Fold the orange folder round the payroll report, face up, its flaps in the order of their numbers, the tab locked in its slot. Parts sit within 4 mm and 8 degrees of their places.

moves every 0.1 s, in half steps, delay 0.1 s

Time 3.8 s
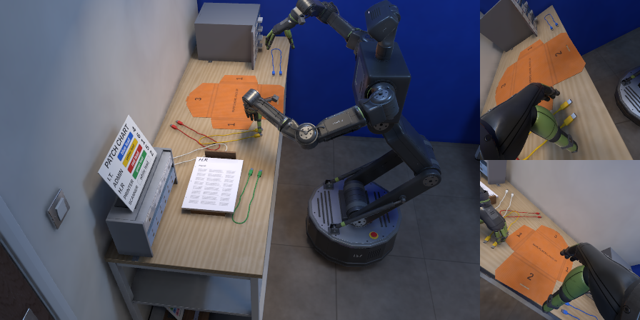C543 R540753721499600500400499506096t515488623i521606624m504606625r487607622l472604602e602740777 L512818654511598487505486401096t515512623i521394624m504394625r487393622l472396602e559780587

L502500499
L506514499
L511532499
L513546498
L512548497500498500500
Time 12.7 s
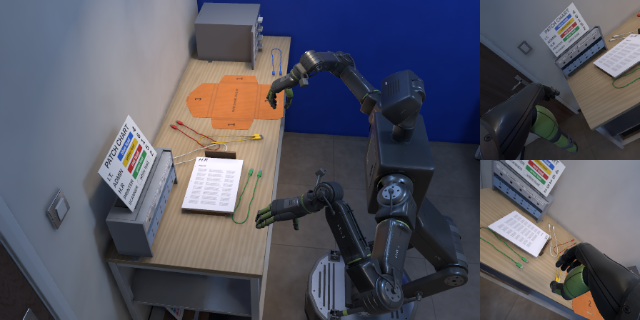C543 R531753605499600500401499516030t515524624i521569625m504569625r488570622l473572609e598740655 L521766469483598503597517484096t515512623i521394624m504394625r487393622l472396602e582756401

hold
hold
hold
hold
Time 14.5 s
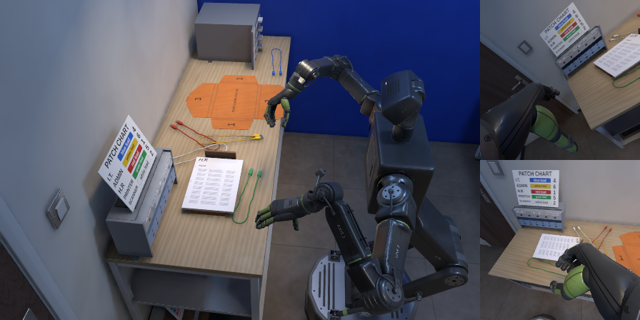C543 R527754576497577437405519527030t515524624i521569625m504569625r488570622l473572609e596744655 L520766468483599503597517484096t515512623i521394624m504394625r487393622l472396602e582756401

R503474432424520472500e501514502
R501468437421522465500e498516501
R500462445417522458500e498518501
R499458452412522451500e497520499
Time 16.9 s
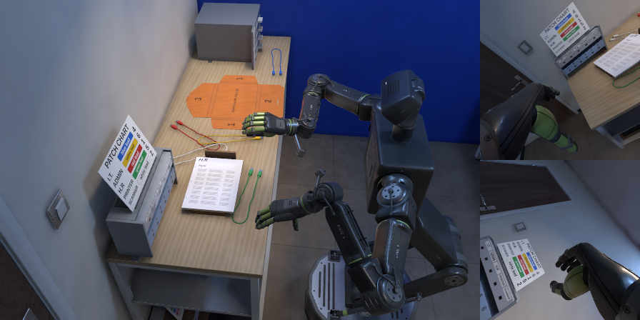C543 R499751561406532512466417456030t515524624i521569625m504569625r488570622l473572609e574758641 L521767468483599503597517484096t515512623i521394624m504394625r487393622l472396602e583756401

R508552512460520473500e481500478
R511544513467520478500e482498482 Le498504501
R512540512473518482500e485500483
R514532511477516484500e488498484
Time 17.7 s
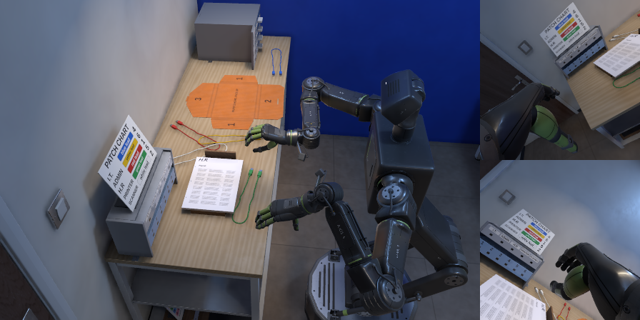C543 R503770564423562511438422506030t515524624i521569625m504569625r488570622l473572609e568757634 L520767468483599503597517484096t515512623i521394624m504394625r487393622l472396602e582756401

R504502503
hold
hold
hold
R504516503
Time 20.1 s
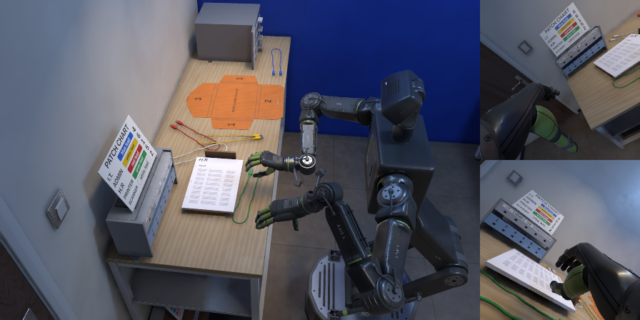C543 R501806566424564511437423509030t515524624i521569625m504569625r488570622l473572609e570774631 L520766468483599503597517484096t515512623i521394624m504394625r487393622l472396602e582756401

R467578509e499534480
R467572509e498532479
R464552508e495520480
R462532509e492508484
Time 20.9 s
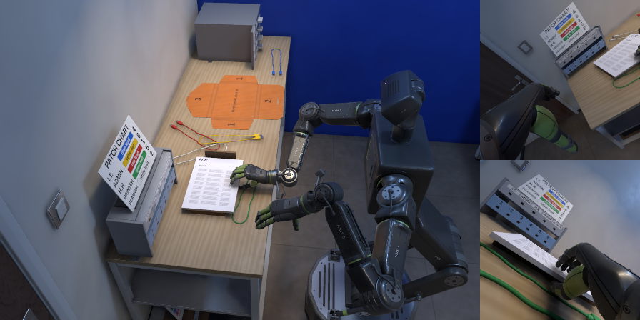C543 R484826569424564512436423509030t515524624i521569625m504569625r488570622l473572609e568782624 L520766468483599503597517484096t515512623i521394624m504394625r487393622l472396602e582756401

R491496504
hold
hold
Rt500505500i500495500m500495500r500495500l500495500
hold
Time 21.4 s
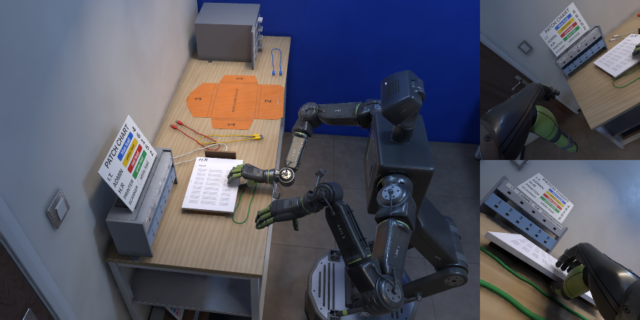C543 R482825569424564511436423509030t515524624i521569625m504569625r488570622l473572609e567782624 L520766468483599503597517484096t515512623i521394624m504394625r487393622l472396602e582756401

Rt500502500i500495500m500495500r500494500l500495500
Rt500499500i500495500m500495500r500494500l500495500
Ri500495500m500495500r500494500l500495500
Ri500495500m500495500r500494500l500495500
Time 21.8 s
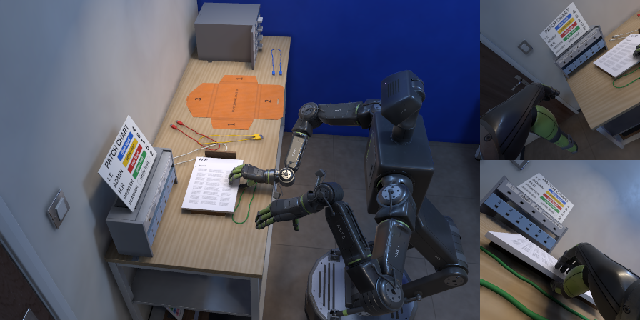C543 R483825569424564512436423509022t515526625i521563625m504563625r488563622l473566609e567782624 L520766468483599503597517484096t515512623i521394624m504394625r487393622l472396602e582756401

Ri500494500m500500499r500494500l500495500
Rt500503500i500499500m500499500r500495500l500494500
Rt501516496i500494497m500496498
Rt503528491i499488495m500493498r500496498
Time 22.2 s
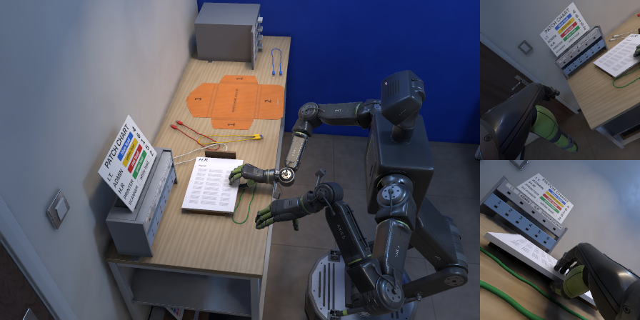C543 R482825569424564512437423509021t515524625i521559626m504561625r487557622l472559609e567782624 L520766468483599503597517484096t515512623i521394624m504394625r487393622l472396602e582756401

Rt504535486i499483493m500491496r501493497
Ri499485494m501490496
Rm501489495
Rt503530488i499484493
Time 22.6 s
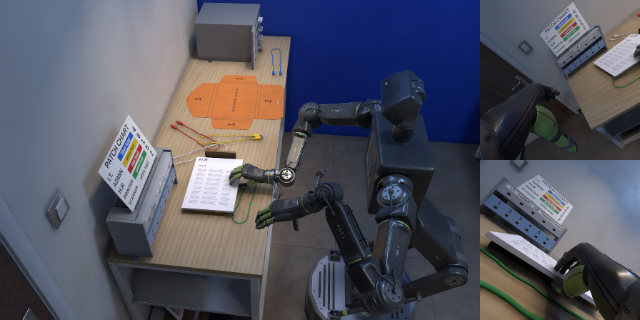C543 R483825569423563512438422509015t515529624i521558625m504561625r487557622l472556609e567782624 L521766468483599503597517484096t515512623i521394624m504394625r487393622l472396602e582756401

R500504500497502495500
hold
hold
R501494502
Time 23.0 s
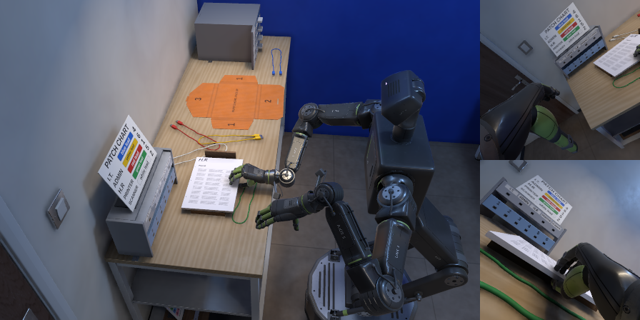C543 R483825569423562513438422509015t515529624i521558625m505560625r487557622l472556609e567782623 L521766468483599503597517484096t515512623i521394624m504394625r487393622l472396602e582756401

R499480503
R493456503e494468512
R486434502t503528489r501491496e491456513
R477418502e488450512
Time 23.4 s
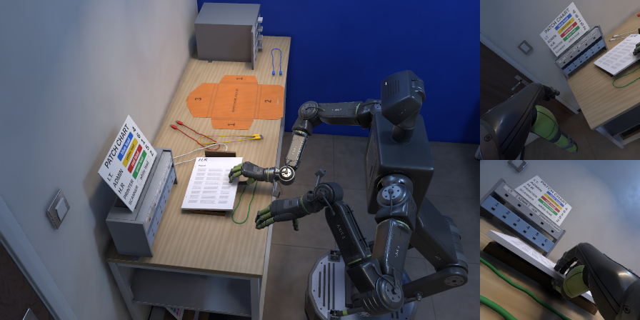C543 R482820569423563512438422509011t516533622i521557625m505559625r488557622l472556609e567779624 L520766468483599503597517484096t515512623i521394624m504394625r487393622l472396602e582756401

R470410501t502523491i499483493m500490496r501492496l500498500e488452508
R458404500t502525490e485448501
R453408498i498485494l500497500e484450494
R451408495t502526490e482454486
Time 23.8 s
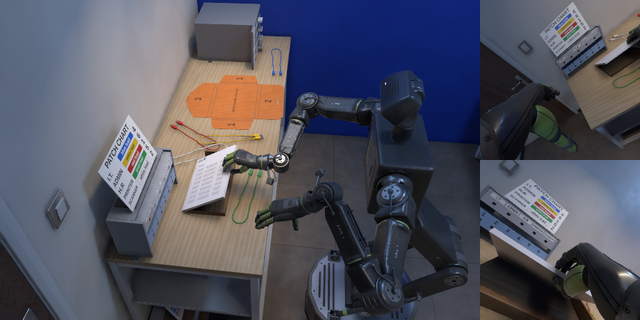C543 R475803569425565512436424510004t516535622i523554624m504554623r488554621l472555609e564769626 L520767468483599503597517484096t515512623i521394624m504394625r487393622l472396602e582756401

R453406490i497484493m500492497l501498499e479450479
R466400485t503526489m500493497l502496499e481450480
R486398480500498500500e490454489
R509408473501490502500e498454501 Le500496500
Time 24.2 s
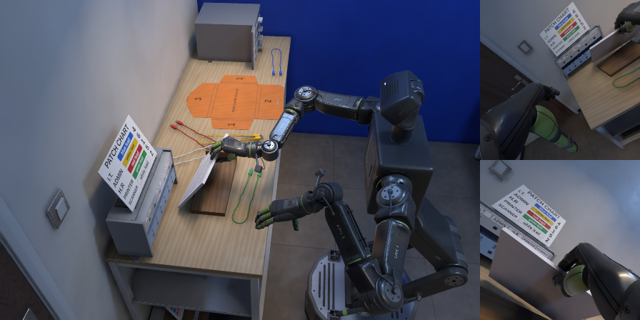C543 R465784567425565512435424510004t515536623i517555625m504554624r488552620l473553609e560759622 L520767468483599503597517484096t515512623i521394624m504394625r487393622l472396602e582756401

R529430468501482502500t501524490i504479491r500499500e507460510
R546460462501474502500i504478490l499501500e512480521
R558474454502466504500e519486531
R563488452503462501500t498523491i503478490e518494529
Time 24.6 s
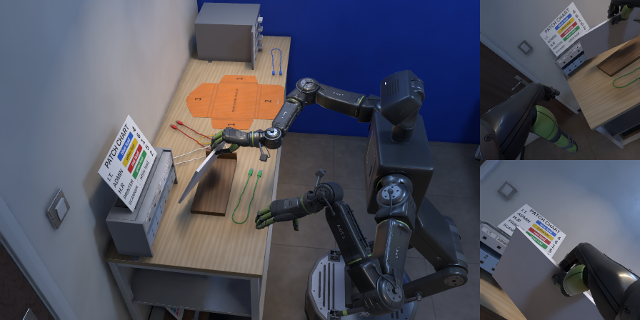C543 R468770561425565505435424503003t517537622i516557625m504553624r488550619l473551609e561751625 L520767468483599503597517484096t515512623i521394624m504394625r487393622l472396602e583756401

R565488451503462501500e520492528 Le498504501
R567490450501460502500e518494524
R566494453503460501500t497525489i497482492r500497499l501498499e518496523
R562486454503462501500e516490519 Le498498501
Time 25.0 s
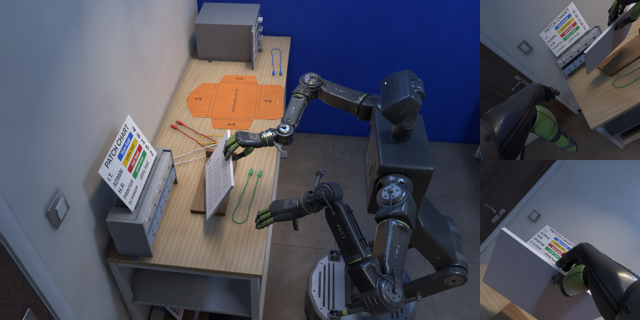C543 R481769549426565486437424484004t517535623i523555625m504553624r488552621l472553609e566749631 L520767468483599503597517484096t515512623i521394624m504394625r487393622l472396602e583756401

R558488459501466502500e512490512
R544494467500474500500i503480490r501497499e506496508 Le496508500
R530490479500482500500i503479489
R515492490
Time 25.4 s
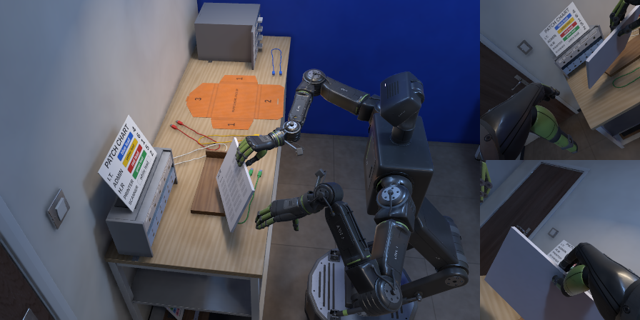C543 R493768538432566468443425466004t516536623i516556625m504554624r488551620l473551608e568747634 L520767468483599503597517484096t515512623i521394624m504394625r487393622l472396602e582757401

hold
R504494503499500503500t496526489i497483492m501495497r500496498
Ri496486494m501496498
hold
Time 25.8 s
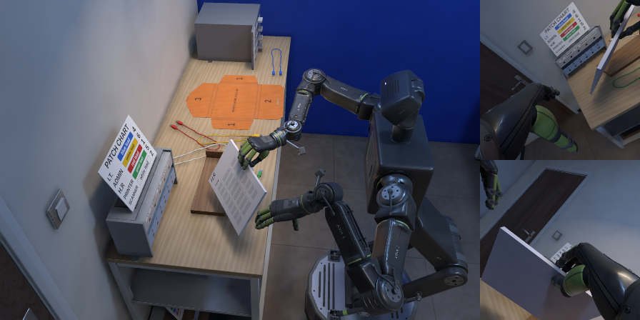C543 R496767536434566464445425463005t517534623i523554625m504553624r488552621l473553609e568747634 L520767468483599503597517484096t515512623i521394624m504394625r487393622l472396602e582756401

Rt497525489i500481491r501495498
hold
hold
R502496504t497524490i503479490m500494497
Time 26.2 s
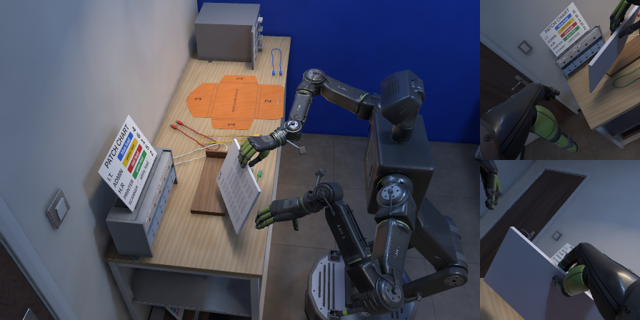C543 R496767536434566464445425463004t516535623i517556625m505554624r488551621l473552609e569747634 L520767468483599503597517484096t515512623i521394624m504394625r487393622l472396602e582756401

hold
hold
R504494503
Ri500481491r500495497
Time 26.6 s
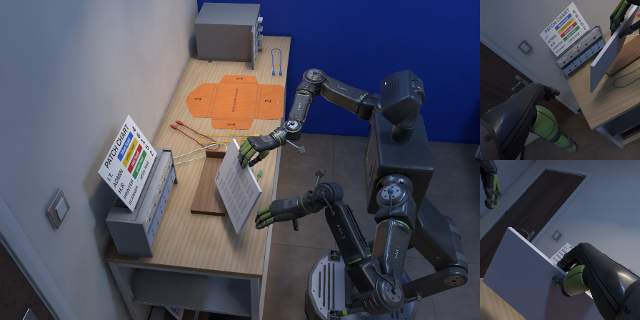C543 R495767536434566464445425463005t515535623i520556625m504554624r488551621l473552609e569747634 L520767468483599503597517484096t515512623i521394624m504394625r487393622l472396602e582756401

B501498499
B503494496
Ri503479490m500496498 B506487492
B509479488
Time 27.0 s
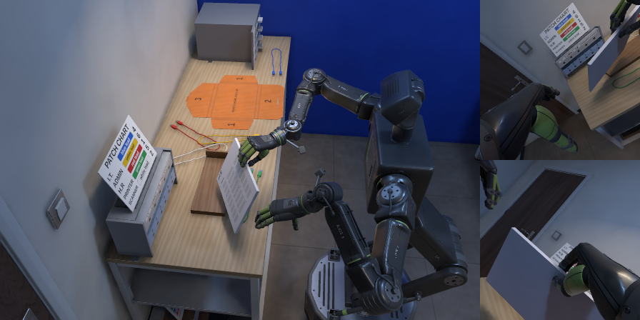C543 R495767537434566464445425463005t515535623i516556625m504553624r488550620l473551608e569747636 L520767468483599503597517484096t515512623i521394624m504394625r487393622l472396602e581756402

B513471485
R502496508499500503500t496525489i498483492r501494497 B516464481
Rt496526489i497486494l500499500 B518458477
Ri498485493 B520453474
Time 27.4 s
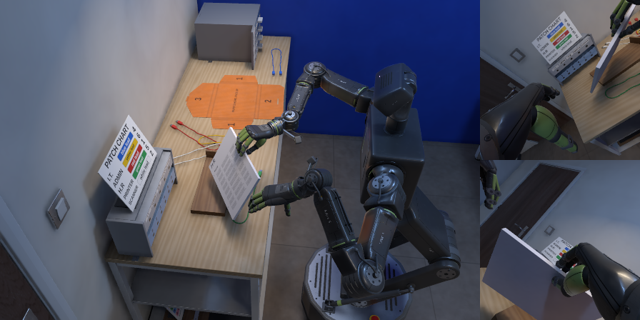C543 R493767556432566468444425466005t515533624i522554625m504553624r487551620l473553609e571747651 L514767487483598504596517480096t515512623i521394624m504394625r487393622l472396602e572757417

Ri500482491 B522449471
B524444469
Ri499483492r502494497 B525440467
Ri495489495m501498499r502493496 B526437465
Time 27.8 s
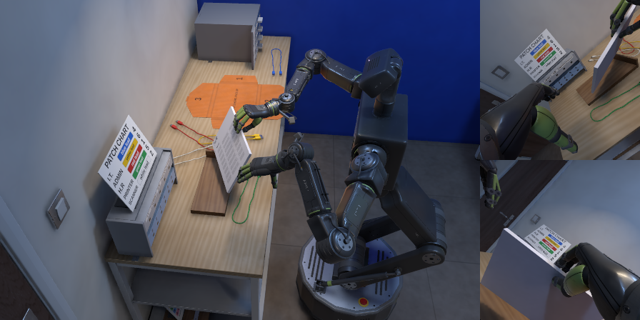C543 R490767590429566474441425470005t515533624i525553625m504553624r487551621l473553609e576747679 L506767520484599505594517471096t515512623i521394624m504394625r487393622l472396602e558756445

Rt497528488i495491496 B527436464
Ri496488495r501493496l501498499 B528434463
Rt498526489i498483492 B528434463
B528434464
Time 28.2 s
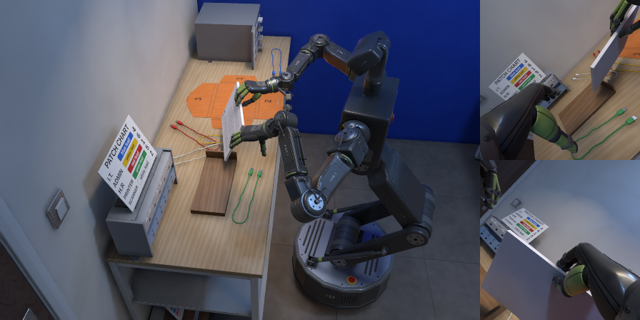C543 R491767635427566481438425477006t514534623i521557626m504554624r488550620l473552609e586747713 L499767563484599507591517461096t515512623i521394624m504394625r487393622l472396602e543756482

Rt498524490i499480490m500496498 B527435465
B526437465
Rt498525490i499481491r501494497 B525441466
Rt498528489i495489495m500499500 B524445469
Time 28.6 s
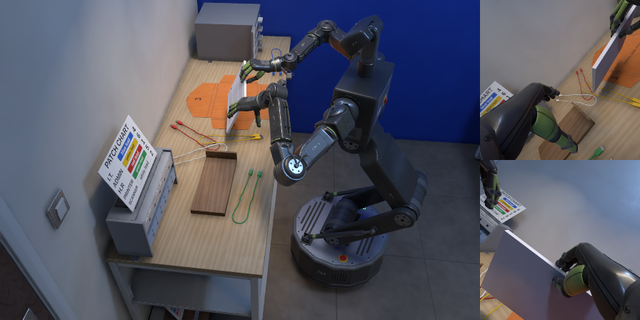C543 R497767679425566489436425484006t514532623i525553625m504553624r488551620l474553609e600747746 L498767606485599508586517452096t515512623i521394624m504394625r487393622l472396602e533756521

Rt499530488i494494497 B522449472
B520454474
Rt500527489i498485493m500498499r501494496 B517460477
Rt499524490i499478490m500496498r501493496 B515466481
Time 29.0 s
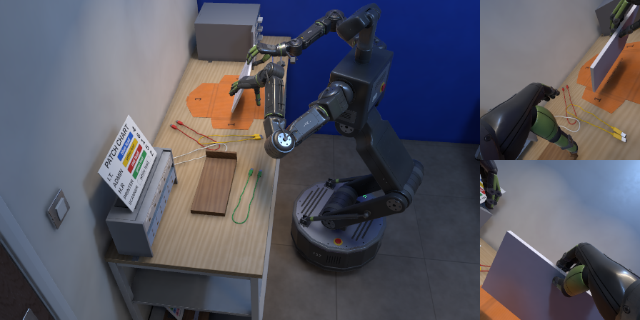C543 R506767714425566496435425489006t514535623i521558626m504554625r488551620l473552609e613747771 L499766641486599510581517445096t515512623i521394624m504394625r487393622l472396602e527756553

B512472485
Ri498481491r500494496 B509479489
Rt500525490i501480491l499500500 B506487493
B503494497
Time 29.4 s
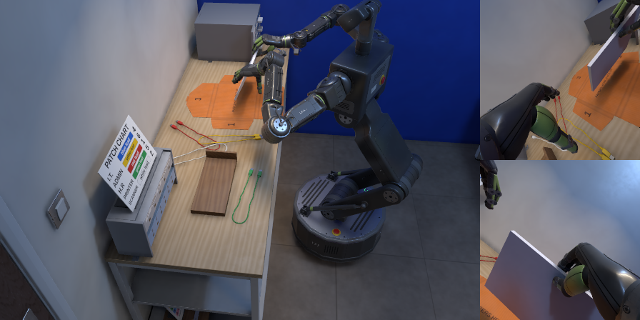C543 R512767733424566499435425493006t513534623i518556625m504554625r488550619l474552608e622747785 L502766661486599510579517441096t515512623i521394624m504394625r487393622l472396602e526756571

hold
hold
hold
hold
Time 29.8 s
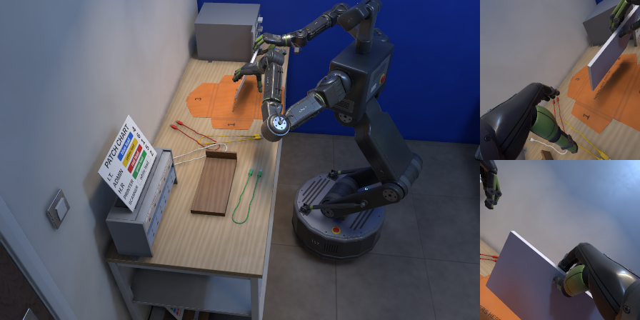C543 R512767734425566500435425493006t513534623i517556625m504554625r488550619l472552609e623747787 L502766662486599511578517440096t515512623i521394624m504394625r487393622l472396602e525756574

Rt501525490i502479490
hold
hold
Ri498483492m500497499l501499500
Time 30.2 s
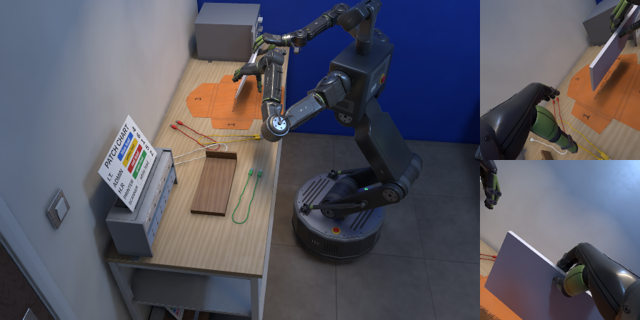C543 R512767735425566500435425493006t514533623i522556625m504553625r488551619l472552609e623747787 L502767663486599510578517440096t515512623i521394624m504394625r487393622l472396602e525756574

hold
L503498501
Rt502526490i501481492 L496514506499498498500
Ri502480491 L486536511498496496500
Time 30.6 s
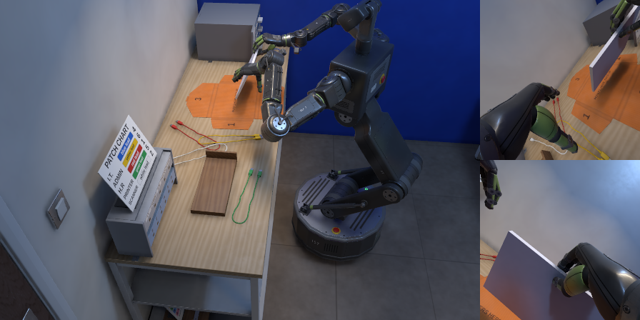C543 R512767734425566500435425493006t513533624i518556625m504553625r488550619l473552609e623747787 L502767662486599511578517440096t515512623i521394624m504394625r487393622l472396602e525756574

L474564519497494495500
Ri503479490l500501500 L466586525496492495500
L460596528495490494500
L458598529495490494500
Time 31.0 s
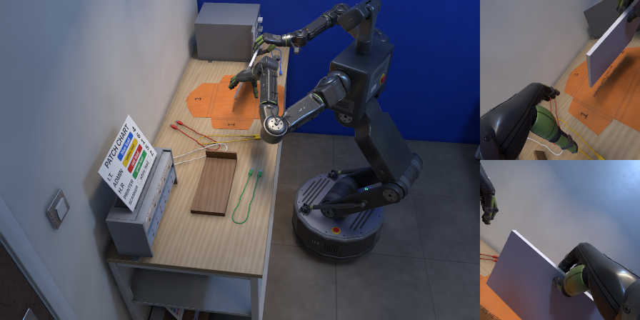C543 R512767734425566500435425493006t513534624i518556625m504553625r488550619l473551609e623747787 L497780666490599508581513443096t515512623i521394624m504394625r487393622l472396602e524761576

Ri499483492r501495497l500499500 L459598531497490493500
Ri498485493m500498499 L459598531497490495500
Ri497486494m500499499 L458598529496490495500
L459598526495490494500
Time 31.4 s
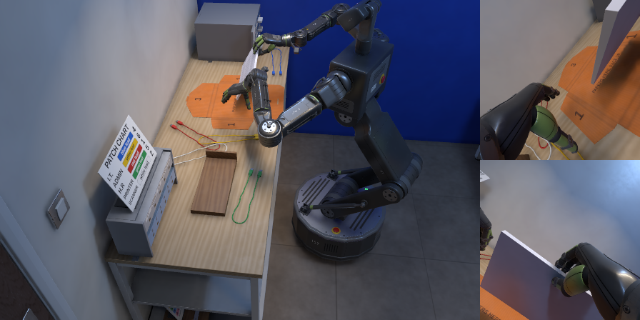C543 R512767734425566500434425493006t515532624i524554625m504553625r488551619l473553609e623747787 L487801672495600504586506449096t515512623i521394624m504394625r487393622l472396602e521772584

L468594522496492495500
Rt500526489i498484492 L481586516499494498500
L493572508
L499556503500500500500e504516505
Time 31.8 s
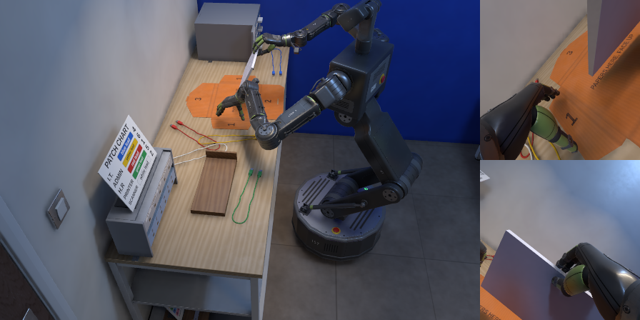C543 R512767735425566500434425493006t515533624i522556626m504553625r488551619l473552609e623747787 L481820677499600501589501454096t515512623i521394624m504394625r487393622l472396602e520782591

L502538499
L502522499
L503510501
L504508500
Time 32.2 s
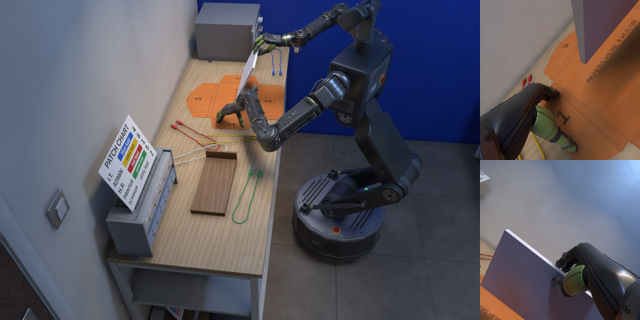C543 R512767734425566500435425493006t515533624i523555625m504553625r488551619l473552609e623747787 L480831677498600501589502454096t515513623i521394624m504394625r487393622l472396602e521784591

hold
hold
L513508496
Rl501499499 L523508493
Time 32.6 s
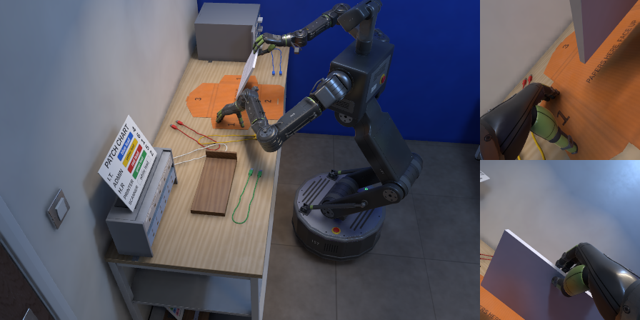C543 R512767735425566500435425493006t515533624i523555625m504553625r488551619l473552609e623747787 L480831677498600501589503454096t515513623i521394624m504394625r487393622l472396602e521784591

L538508486t501499500
L549508481t501501500
L554508478
R505494497 L553508481t501502500m501503501
